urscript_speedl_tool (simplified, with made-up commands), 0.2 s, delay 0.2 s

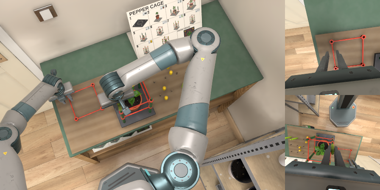R -97 1083 298, 0 100 0, -92 0 -38, 15. L -402 1366 409, 0 100 0, 92 0 40, 30. Base. Camera 1428, 0 95 30, 100 0 0

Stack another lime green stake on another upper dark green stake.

right: speedl(in_tool([0.000, 0.002, 0.030, 0.00, 0.00, 0.00]), a=5)
right: rq_move(254)
left: speedl(in_tool([0.000, 0.000, 0.000, 0.00, 0.00, 0.00]), a=5)
left: rq_move(196)
set_base([0.000, 0.000, 0.00])
